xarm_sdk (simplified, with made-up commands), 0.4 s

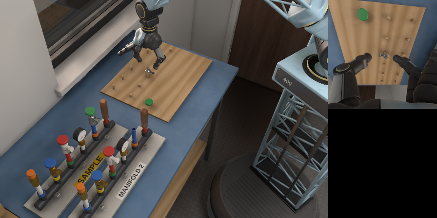R 388 -602 148, 2 -4 -100, 43 -90 4, 60, tips 0 -43 176, 30 125 157, 0 41 178, -30 122 159. Base. Camera 1024 362 1154, -40 -52 -75, -81 59 2
arm.set_servo_cartesian([387.5, -601.7, 147.6, 177.5, 0.0, 25.7])
arm.set_gripper_position(334)
arm.move_thumb(0.0, -42.7, 176.0)
arm.move_index(30.3, 124.6, 157.0)
arm.move_middle(0.0, 40.6, 177.9)
arm.move_ring(-30.3, 122.3, 159.2)
base.move(0.0, 0.0, 0.0)

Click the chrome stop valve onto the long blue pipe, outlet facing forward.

arm.set_servo_cartesian([357.9, -626.5, 113.4, 177.3, 0.2, 25.0])
arm.set_gripper_position(337)
arm.move_thumb(0.0, -43.4, 175.9)
arm.move_index(30.3, 125.0, 157.1)
arm.move_middle(0.0, 40.6, 178.6)
arm.move_ring(-30.3, 125.5, 156.0)
base.move(0.0, -0.1, 0.0)
